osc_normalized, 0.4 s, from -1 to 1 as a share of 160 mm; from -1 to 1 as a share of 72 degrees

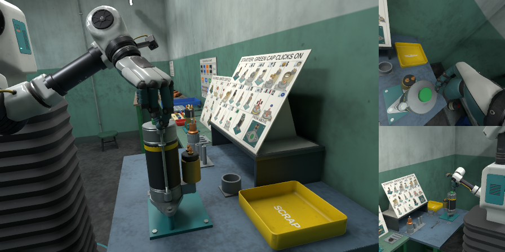R 486 -488 252, 2 -1 -100, 64 -77 3, 0, tips 20 39 125, 24 51 125, 6 53 125, -10 41 58, -22 41 52. Base. Camera 460 -960 361, 17 95 -25, 98 -20 -7

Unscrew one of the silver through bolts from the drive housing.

[-0.011, -0.004, -0.002, -0.012, 0.013, 0.605, 0.99, -0.015, 0.001, -0.001, 0.000, 0.000, 0.000, 0.000, 0.000, 0.000, 0.001, 0.005, -0.009, -0.002, 0.005, -0.008, 0.000, 0.000, 0.000]
